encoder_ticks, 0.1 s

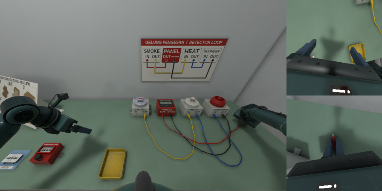R joints 71 53 -101 36 68 -44 66, 547 -686 16, 26 -53 -81, -89 -45 1, 12. L joints 10 57 2 133 66 -95 13, 396 294 176, 42 -19 -89, -43 -90 0, 110. Torso joints 458. Base. Head 0 35. Camera 117 0 543, 82 0 -57, 0 -100 0
2854,2652,901,2455,2827,1547,2797,12,2165,2696,2071,3560,2797,972,2195,110,458,0,0,2048,2049,2445

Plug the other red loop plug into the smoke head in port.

2865,2665,897,2485,2813,1535,2815,0,2164,2696,2072,3561,2797,972,2195,110,458,0,0,2048,2050,2445
